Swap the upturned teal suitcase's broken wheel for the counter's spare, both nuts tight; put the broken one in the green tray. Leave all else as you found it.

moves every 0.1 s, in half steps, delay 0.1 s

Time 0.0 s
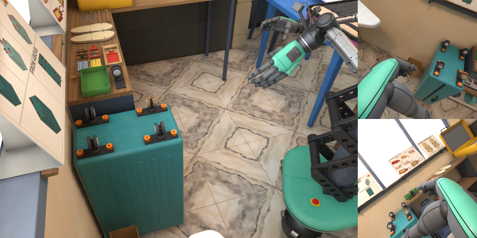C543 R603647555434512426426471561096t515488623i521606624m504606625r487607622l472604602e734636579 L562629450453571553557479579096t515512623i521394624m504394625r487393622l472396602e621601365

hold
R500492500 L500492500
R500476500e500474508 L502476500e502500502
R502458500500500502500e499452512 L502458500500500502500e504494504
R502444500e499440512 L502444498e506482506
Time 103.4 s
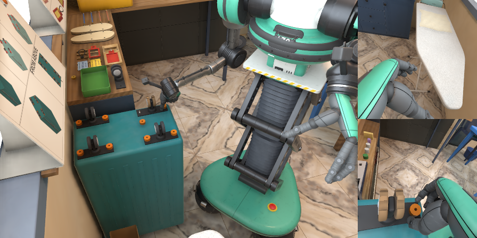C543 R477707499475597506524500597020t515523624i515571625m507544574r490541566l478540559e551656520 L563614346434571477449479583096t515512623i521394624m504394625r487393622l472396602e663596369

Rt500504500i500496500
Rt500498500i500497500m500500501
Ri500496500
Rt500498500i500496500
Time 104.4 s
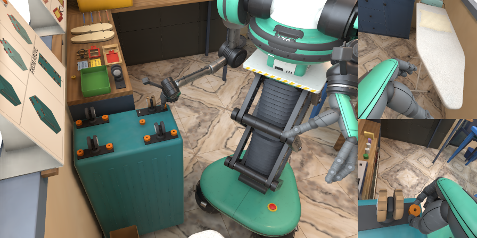C543 R477707499475597506523500597010t515527624i515561625m506544573r490541565l479540559e552655520 L563614346434571477449479584096t515512623i521394624m504394625r487393622l472396602e663596369

Rt504536484m500500497r500500497
Rt505536484i507464480m500500497r500500497l500500498
Rm500500497l500500498
Rt505536484m500500497r500500497l500501498
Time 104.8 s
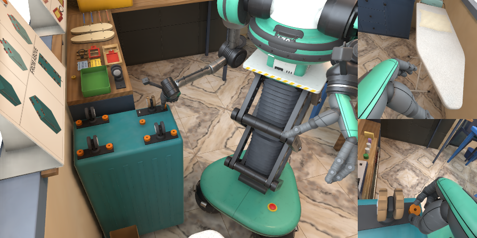C543 R477707499475597506523500597009t515529623i516561625m507544570r490540561l479540555e552655520 L563614346434571477449479583096t515512623i521394624m504394625r487393622l472396602e663596369

hold
Rm500500497r500500497l500501498
R500498500500492500500
R500498500500476500500m500500497r499501498l500501498
R500498500500462500500
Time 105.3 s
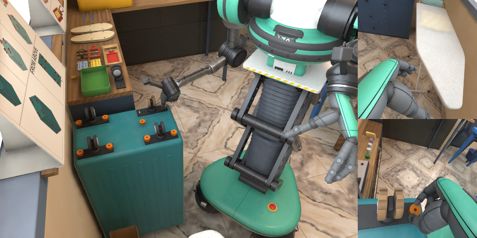C543 R477707499475597505520500598009t515529624i516561625m507544566r491540558l479541553e552655521 L563614346434571477449479583096t515512623i521394624m504394625r487393622l472396602e663596369

R500498500500458500500e504478558
R498498502500458500500m500501498r500501499l500500499e487470573
R498498502500458500500
R498498500500458500500e493468562
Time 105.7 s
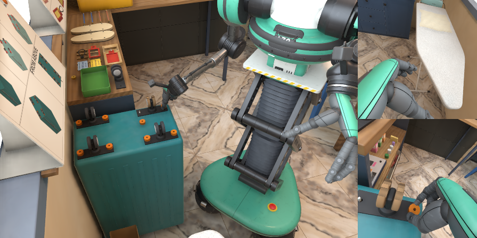C543 R478707499475597498491500600009t520529624i516561625m507545563r490542557l478542551e552651532 L563614346433571477449479584096t515512623i521394624m504394625r487393622l472396602e663596369

R496498500498458500500t497536483r500502499e506472548
R496498498498458502500
R496496498498456502500t493535484
R496498498498456500500
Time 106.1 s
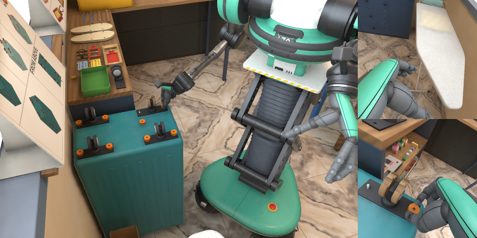C543 R478707500476597491464499593008t524529624i516561625m507545562r490543556l478541551e553645542 L563614346433571477449479584096t515512623i521394624m504394625r487393622l472396602e663596369

R496498498498456500500
R496498498498466500500t493535484
R498498498500482500500
R502498500500494500500
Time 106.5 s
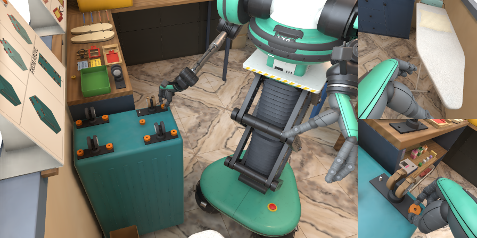C543 R477707499479597485441500581009t515529624i515561625m507545562r490543556l478541551e552638551 L563614346434571477449479583096t515512623i521394624m504394625r487393622l472396602e663596369

hold
R502500502
R502500502500498500500
R502500504500484500500e491478520
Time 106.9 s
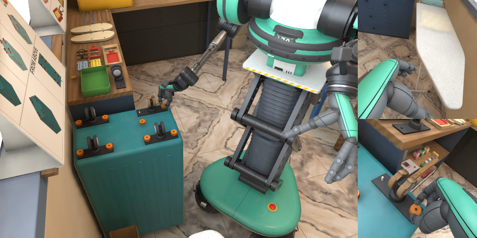C543 R477707499479597485440500580008t512530623i516562625m507545562r490543556l478541551e551638552 L563614346434571477449479583096t515512623i521394624m504394625r487393622l472396602e663596369

R502500504500470500500t505534485i507463479
R502500504500462500500
R502500504500460500500
R502500504500458500500e476450539
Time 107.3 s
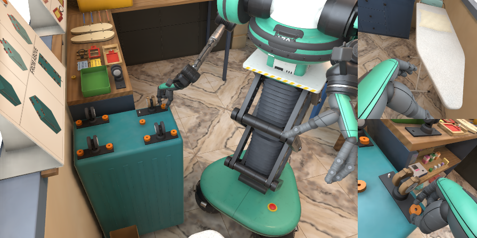C543 R477707499483597480425500566008t512530623i517561625m507545562r490543556l478541551e549632557 L563614346434571477449479584096t515512623i521394624m504394625r487393622l472396602e663596369

R500500504500458500500t506534485
R500500504500460500500
R500500504502462500500
R502500504502474500500
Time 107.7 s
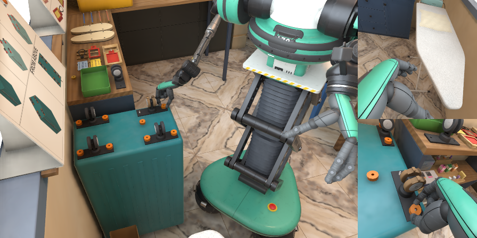C543 R477707499489596476409500542008t512530623i517562625m507545562r490543556l478541551e545622564 L563614346434571477449479583096t515512623i521394624m504394625r487393622l472396602e663596369

Rt507534485i506463479
R502500504
hold
hold
Rt503518494i502480492
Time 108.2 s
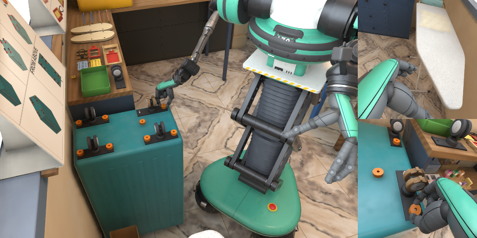C543 R477707499491597476406500534008t513530623i517562625m507545562r490543556l478541551e543619566 L563614346434571477449479583096t515512623i521394624m504394625r487393622l472396602e663596369

Rt499500500i500499500
Rt500499500i501501500
Rt500499500i502501500
Rt500498500i501501500
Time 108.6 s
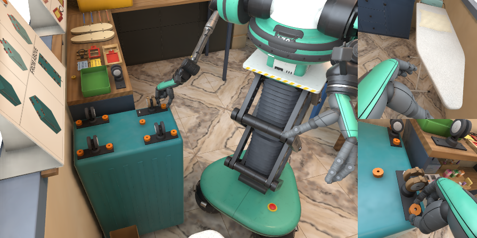C543 R477707499491597476406500534012t513528624i517564626m507545562r490543556l478541551e543619566 L563614346434571477449479583096t515512623i521394624m504394625r487393622l472396602e663596369

Rt500497500i500501500
Rt501495500i499505499m500499504r500498504l500499503
Rt501497500i498506499m500499506r500499503
Rt501498501i498504500r500498507l501498506
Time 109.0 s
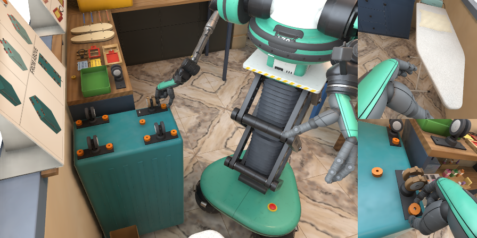C543 R477707499491597476406500535016t513524624i517567625m507544564r490542558l478541552e543619566 L563614346434571477449479584096t515512623i521394624m504394625r487393622l472396602e663596369

Rt501500501m499500506r500499504
Rm499500506r500500504l500500503
Ri500499500m500500502r500500502l500500502
R500500500500528500500m500500502r500500502e513528485
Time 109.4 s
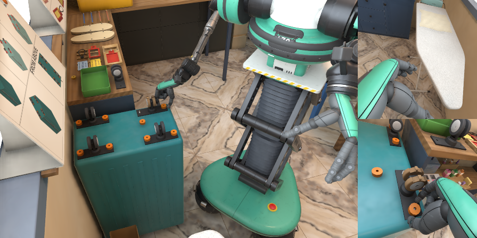C543 R477707499491597476406500535019t514524625i515571626m506544572r490541563l478540557e543619566 L563614346434571477449479584096t515512623i521394624m504394625r487393622l472396602e663596369

R500500500500574500500m500500502
R502498496498608502500r500500502l501500501e554622408
R504500494500622500500r500499501
R504500494500624500500r500499501e516620361
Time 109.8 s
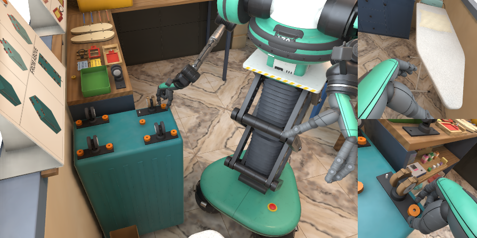C543 R477707500480596483436500577018t515524625i515570626m506543574r490541565l479539559e550632557 L563614346434571477449479583096t515512623i521394624m504394625r487393622l472396602e663596369

R502500492500626500500e480596365
R500500494500618500500e465572371
R498498494500604500500e478556365
R498498496500594500500t501502500i500498500e511546329
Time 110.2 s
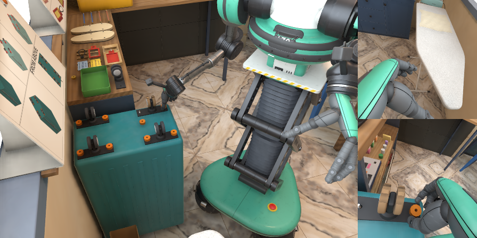C543 R477707499474596503514501599018t515524625i515570626m506543574r490540566l479539559e549652531 L563614346434571477449479583096t515512623i521394624m504394625r487393622l472396602e663596369

R502500496502566498500t500506500i500495500e520528351
R506502496i500495500
R502500500t500506500i500494500
Rt500500499i500494500
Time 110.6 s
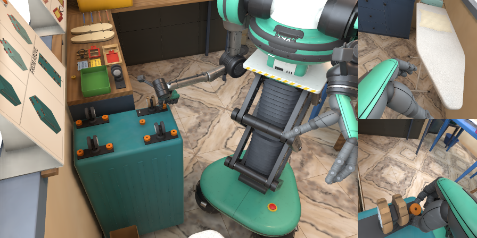C543 R477707499478597513549500587012t515528625i515566626m506543574r490540566l479539559e551658506 L563614345434571477449479583096t515512623i521394624m504394625r487393622l472396602e663596369

Rt500502499i500498499
R500500502500498500500t501508498i501494498m500500499
R498498502500464500500t501515497i501490497m500500497r500500497l500500498e503492568
R498498504500416500500t501518495i502487496e514474634
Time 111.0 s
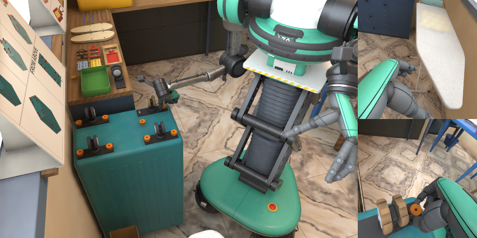C543 R477707499477597512547500588011t515528624i515564625m506544574r490540566l479539559e551658506 L563614346434571477449479583096t515512623i521394624m504394625r487393622l472396602e663596369

R502500506500382500500t501515496m500500497r500500497l501500497
R502500508500372500500t501516496i502487496m500500497r500500497
R500500508500372498500m500500497r500500497l501501498
R498500506500372498500m500500497r500500497l500500498e496390654
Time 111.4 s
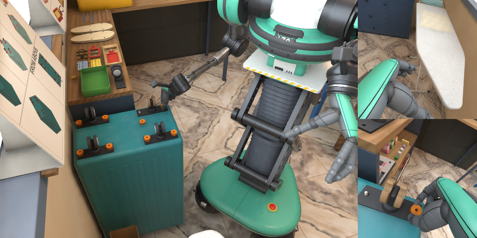C543 R476707499475597493471499596010t517528625i515562625m506544570r490540562l479539556e555650533 L563614346433571477449479584096t515512623i521394624m504394625r487393622l472396602e663596369

R498500506500372500500t499517495i502490497m500500497r500500497l500500498
R498498506500372500500t498515495l500500498e441356629
R498498504498406500500t499507499i501496499m500500499r500501500l500501500
Rt499500500i499500500m500500502r500500502l500500501
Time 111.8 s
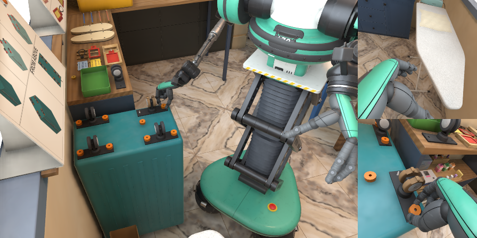C543 R477707499490597477408499539010t518528625i516562625m506544566r491540559l479540553e550626561 L563614346433571477449479584096t515512623i521394624m504394625r487393622l472396602e663596369

R500500502498526500500t499498500i499501500e519526483
R504500502500582500500t499498500
R504498498500616500500t499499500i500502500e561630389
R504500494500626500500t500498500i500504500e521624375
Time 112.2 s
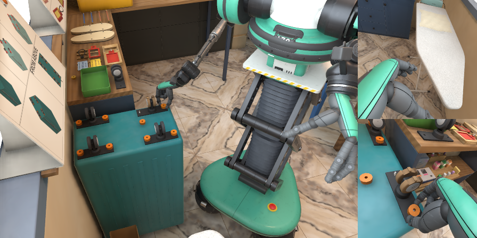C543 R477707500484597479421500562015t517524625i515564625m506544568r491540561l479540555e552628560 L563614346433571477449479584096t515512623i521394624m504394625r487393622l472396602e663596369

R502500492500628500500t500498499i500505500m500500502r500500502l500500502e473604377
R500500492502628500500t499499499m500499503r499500503l500500504e457588372
R500500494502622500500i500503500m500499504r499501503e464574365
R498498494500610500500t499501500r500500502l500499502e486560346
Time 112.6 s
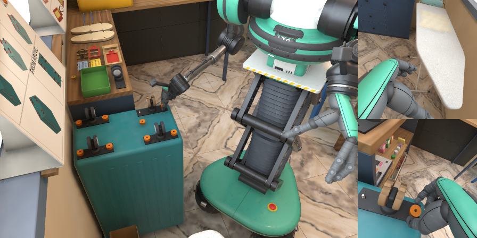C543 R477707499474597499497500600018t516523625i515568625m506543571r490540563l479540557e551649536 L563614346434571477449479583096t515512623i521394624m504394625r487393622l472396602e663596369

R500498494500594500500t499504500i500497500m500501503r500500503l500499502e509542327
R504500494500558498500t499506500m500501502r500500502e513522373
Ri499496500
Rt500505500i500496500
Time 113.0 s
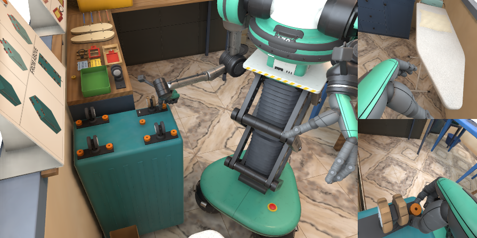C543 R477707499477597512548500588013t515527624i515566625m507544574r490540566l478539560e551658507 L563614345434571477449479583096t515512623i521394624m504394625r487393622l472396602e663596369

Rt499500500i500496500
Ri501495500
Rt501505499i501496499
R500500500t502512497i501492497m500500497r500500497l501501498
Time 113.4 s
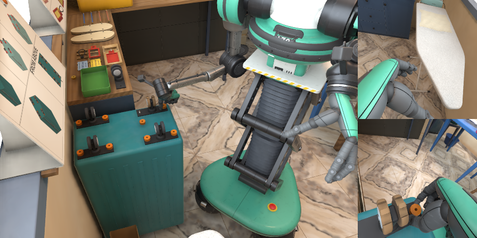C543 R477707499477597512548500588012t514527625i515564626m507544574r490540566l478539560e551658506 L563614346433571477449479584096t515512623i521394624m504394625r487393622l472396602e663596369

R498500502500470500500t502517495i502488495e506494550
R498500504500422500500m500500497r500500497l501501497e523478611
R502500508500386500500i502487496m500500497r500500497l501500497
R502498508500372500500m500500497
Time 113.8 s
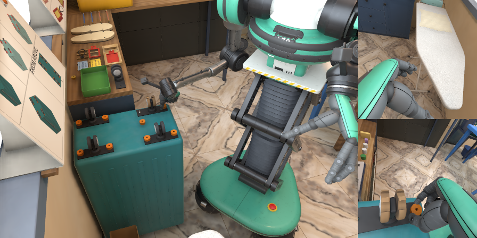C543 R476707499475597504517500599009t515529624i516563625m507544571r490540563l479540557e553656516 L563614345434571477449479583096t515512623i521394624m504394625r487393622l472396602e663596369

R500498508500370500500m500500497r500500497l500500498
R498498506500372500500t500515496m500500497r500500497l500500498
R496498506500372500500e470376649
R496498504500372500500t498515496i501490497m500500498l500500498
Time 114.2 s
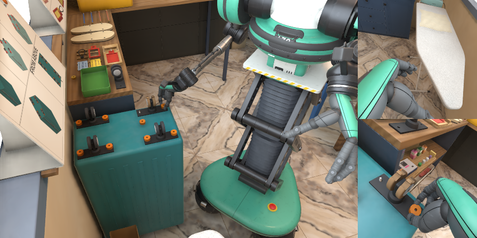C543 R477707499480597483435500576010t517528624i516562624m507544567r490540559l479540554e558641546 L563614345433571477449479584096t515512623i521394624m504394625r487393622l472396602e663596369

R498498502500402500500t499507498i501496499l500500499e436386593
R500498502498450500500t499500500i500501500m500500501r500500501l500500501
R500500502498516500500t499499500
R502500502500578500500t499498500i500501500e557588434
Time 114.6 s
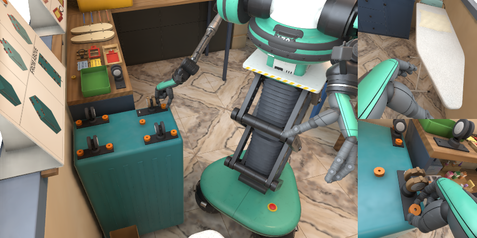C543 R477707499492597476405500531012t518527625i516563625m507544567r490540559l478540554e548621565 L563614346434571477449480584096t515512623i521394624m504394625r487393622l472396602e663596369

R504498498500616500500t500499500i500502500e561626387
R504498494500626500500t501499500i500503500e517620379
R502500492500628500500e463600387
R500502494502630500500t500499499i500503500m500500502r500500502l500500502e439584388
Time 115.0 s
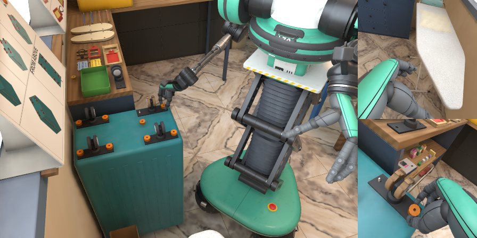C543 R477707499477597487453501588015t517524625i516565625m507544568r490540560l478540554e557640548 L563614346433571477449479583096t515512623i521394624m504394625r487393622l472396602e663596369

R500498494502622500500t498499500i499503501
R498496494500606500500t498500500e480558363
R498498494500594500500t498502500m499500505r500500505l501500504e513546327
R502500496502564498500t499506500i500495500e518526355
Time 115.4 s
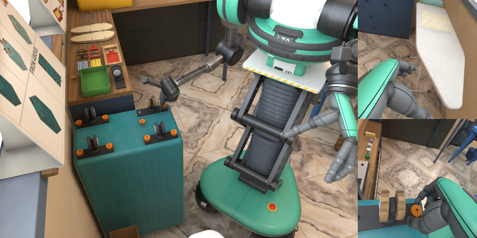C543 R476707499475596507530501595018t516523625i515569626m507544569r490540562l478540556e549655524 L563614346434571477449479583096t515512623i521394624m504394625r487393622l472396602e663596369

R508502496i500494500
R502500502t500505500i501494500
Rt500502500i500499500m500500501
Rt500505498i501495498r500500499l500500499
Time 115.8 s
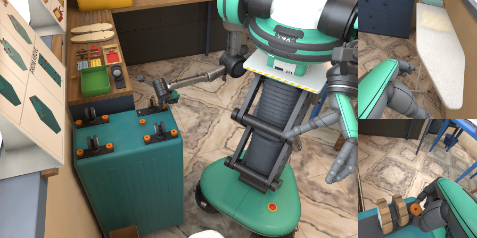C543 R477707499478597513549500587011t515528625i515564626m506544574r490540566l479539560e551658505 L563614345434571477449479583096t515512623i521394624m504394625r487393622l472396602e663596369

R500500500500496500500t501511497i501490497m500500497r500500497l500500497
R498500502500460502500t502516495i502486495e503490576
R498500506500412502500i502487496r500500497e514472640
R500500508500380500500i502486496m500500497r500500497l501501498
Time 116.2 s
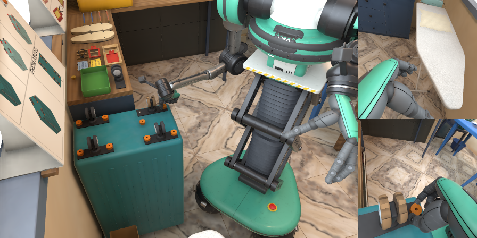C543 R477707499475596509533500595009t515529624i515563625m506544572r490540564l479540557e552657510 L563614345434571477449479583096t515512623i521394624m504394625r487393622l472396602e663596369

R500500508500372498500t501514496m500500497r500500497l501501498
R498498506500372498500i502488496m500500497r500500497l501501498
R496498504500372498500i502489497m500500497r500500497l500500498e494388652
R496500504500372500500e464368644
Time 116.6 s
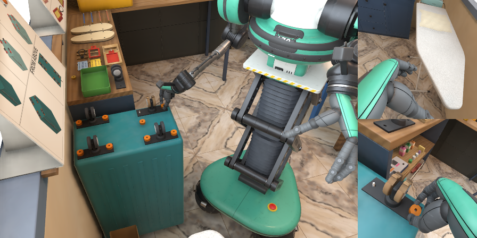C543 R477707499478597487449500586010t517528624i515561625m506544568r491540560l479541555e556645542 L563614346433571477449479584096t515512623i521394624m504394625r487393622l472396602e663596369

R496498504498374500500t499513497i501491498m500500498r500500498l500500498
R500498502498410500500t499506499i500496499m501500500r500501500l500501500
R500500502498462500500t499500500i500500499m500500501r500500501l500500501
R500500502500532500500t499498500i500501500m500500502e523532481
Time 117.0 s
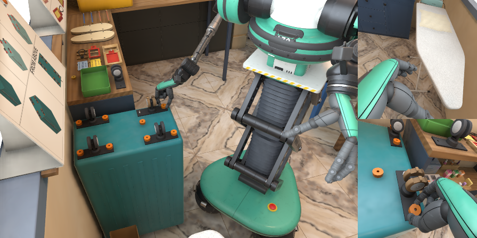C543 R477707499492597476405500531010t517528624i515563625m507544567r491540559l479541553e547621565 L563614346433571477449479584096t515512623i521394624m504394625r487393622l472396602e663596369

R502500502500588500500t499498500i500501500
R504498496500618502500t500498500i500502500e557630388
R504500494500626500500t501498500i500503500e517622375
R502500492500628500500e469600379
